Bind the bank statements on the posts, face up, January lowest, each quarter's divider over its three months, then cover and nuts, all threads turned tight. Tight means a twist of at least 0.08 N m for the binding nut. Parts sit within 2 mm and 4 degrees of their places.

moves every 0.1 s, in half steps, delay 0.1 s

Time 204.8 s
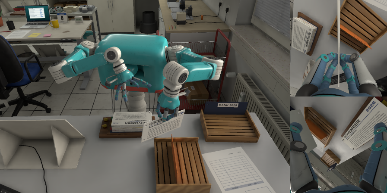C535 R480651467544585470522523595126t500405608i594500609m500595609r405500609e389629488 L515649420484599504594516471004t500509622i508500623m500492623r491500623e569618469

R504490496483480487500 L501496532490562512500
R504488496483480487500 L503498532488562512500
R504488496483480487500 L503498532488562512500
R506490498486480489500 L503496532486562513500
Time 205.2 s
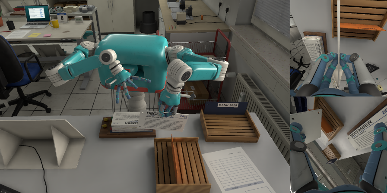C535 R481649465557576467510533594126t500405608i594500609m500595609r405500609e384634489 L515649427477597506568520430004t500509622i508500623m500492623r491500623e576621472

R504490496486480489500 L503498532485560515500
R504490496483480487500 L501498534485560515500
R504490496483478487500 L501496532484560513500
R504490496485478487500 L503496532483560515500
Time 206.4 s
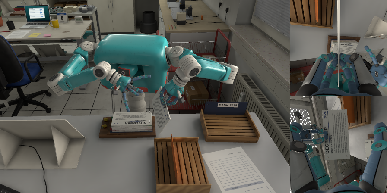C535 R489647461584550477485561578126t500405608i594500609m500595609r405500609e383649491 L516649447457590511446484418004t500509622i508500623m500492623r491500623e592631481

R573540483 L503498522480540513500
R560532488 L501496518486528509500
R540520492 L498496510494516504500
R522510497 L500498504498506502500
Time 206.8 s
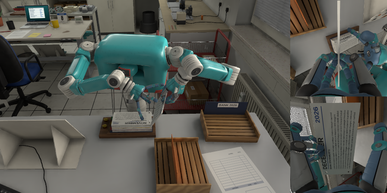C535 R506657456584549477485562577126t500405608i594500609m500595609r405500609e396652489 L516649452452587513423466445004t500509622i508500623m500492623r491500623e595634484

R510504500 L500498502t500492496i487500492m499514492
Lm499514492
R500496502 Lm499514492
Lm499514492
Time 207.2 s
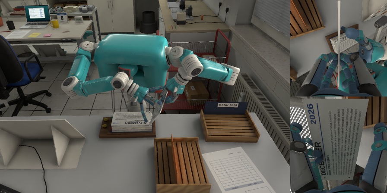C535 R509659455584549477485562577126t500405608i594500609m500595609r405500609e399653489 L516649453452586514422465448004t500509622i508500622m500492623r491500623e595634484

R504498500500500498500t500507506i493500505m500493505r506500504 Lm499514492
R518506493500500494500t500512510i488500509m500487509r512500508 Lm499514492
R526510491t500512509i488500508 Lm498514492
R516506495498500498500t500512508i491500505m500491506r510500506 Lm498514492
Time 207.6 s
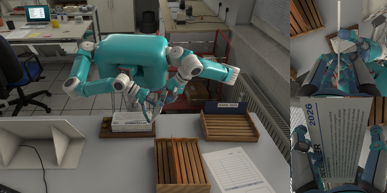C535 R512660454585547477486562577126t500413614i587500615m500587614r412500614e401654489 L516649453452586514422465448004t500509623i508500622m500492623r491500623e595634484

R504500500t500499499i489500507m500487508r501500501 L500496502498500500500m498514492
Rt500502501i494500503m500495503r505500503 Lm498514492
Rt500507503i489500505m500490504r511500506 Lm498514492
Rt500513507i485500506m500487505r519500509 Lm498514492
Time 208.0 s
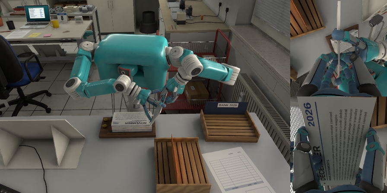C535 R513660453585546477487563577126t500415615i582500618m500582618r413500615e402655489 L516649453452587513422464448004t500509623i508500622m500492623r491500623e595634484

Rt500512506 Lm498514492
Lm498514492
Ri486499506 Lm498514492
Ri486499506m499488505r516499507 Lm498514492
Lm498514492
L500494502t500495497i492500495m499509495r508500495
L502492502t500499499i499500499m500502499r502500499
L502490502t500501500i501500500m500499500r499500500
R502500502i486499506m499489505r516499507 L502488502t500502500i502500500m500498500r498500500
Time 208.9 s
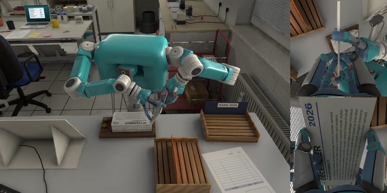C535 R513660453586546476487563576126t500417617i581500618m500581618r416500616e402655489 L517649453452587513422465448006t500510623i509500623m500491623r490500623e595634484

Ri486499506m499489505r516499507 L506486502t500503500i503500500m500497500r497500500
Ri486498506m499489505r516499507 L510480500t500503500m500499499
R500498502502500502500i486498506m499488505r515498507 L512476498500496500500i500500499m500500499r498500500
R494496506506506504500i486498506m499488505r515498507 L512478494500486502500
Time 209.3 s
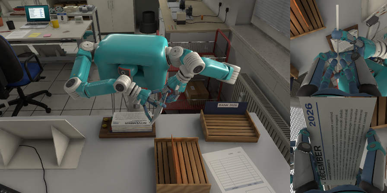C535 R513661453585547477487563577126t500418617i581500618m500581618r416500616e402655489 L518646452451586513423464448013t500513623i513500623m500487623r487500623e595633484

R484494511510514508500i486498506m499488505r515498507 L510484488500472504500i501500500m500498500r499500500
R475494515517524515500i486498506m499489505r515498507 L507492484502458508500r499500500
R465494519525532521500i486498506m499489505r516498507 L505498480502446510500r499500500
R457494524531540525500i486498506m499489505r516498507 L505500478502440510500t500501500
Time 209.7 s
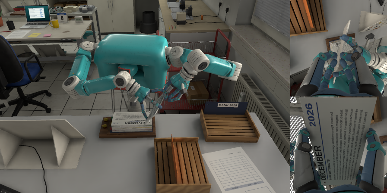C535 R509661456578556471493553585126t500418617i581500618m500581618r416500616e401652489 L520644448446584501440462430014t500514623i514500623m500486623r486500623e598631488

R453492526533544527500t499511505i486498506m499489505r516498507 L505498476504438510500
R451494526535546529500i486498506m499489505r515498507 L505496474504436510500i501500500
R453496526535546529500i486498506m499489505r515498507 L505498474506436510500
R453498526535544529500i486498506m499489505r515498507 L503498476508436510500
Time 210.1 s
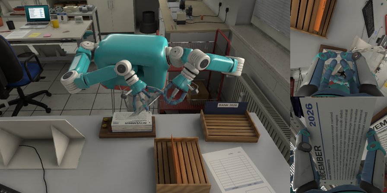C535 R498661461553578467515530594126t500418617i581500618m500581618r417500616e401643487 L521644442446581477482462409016t500515623i514500623m500485623r486500623e603628494

R453508526535544529500i486498506m499489505r515498507 L503496476508436510500
R453524526535546529500i486498506m499489505r515498507 L503496474510436510500
R453540524535546529500i486498506m499489505r515498507 L503496472510438512500
R453558522535544529500i486498506m499489505r515498507 L503498472512438512500
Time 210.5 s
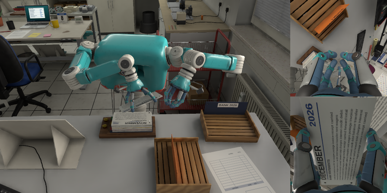C535 R487665466525594477543510590126t500418617i581500618m500581618r417500616e405637487 L522644435456580459529470409016t500515623i515500623m500485623r486500623e603625494

R455570520533540527500t499511505i486498506m499489505r515498507e500504500 L503498474514438509500
R463572518527534521500t499511505i486498506m499489505r515498507e496504500 L503496474514438509500
R473564513521526517500t499511505i486498506m499489505r515498507 L503494474514436511500
R484554509512516510500t499511505i486498506m499489505r515498507 L503496474516436511500
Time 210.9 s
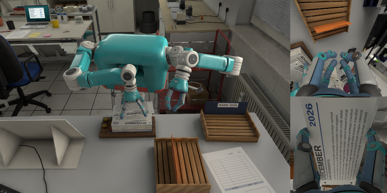C535 R478679471506600494564501577126t500418617i581500618m500581618r417500617e405639487 L522644429469581451565480426016t500515623i515500623m500485623r486500623e598624489

R492536506506508504500t499511505i486498506m499489505r515498507 L503498472518438511500
R496518504502502502500t499511505i486498506m499489505r515498507 L501496472520440509500
R500506502t499511505i486498506m499489505r515498507 L503496472520440509500
Rt499511505i486498506m499489505r515498507 L503498472520440511500
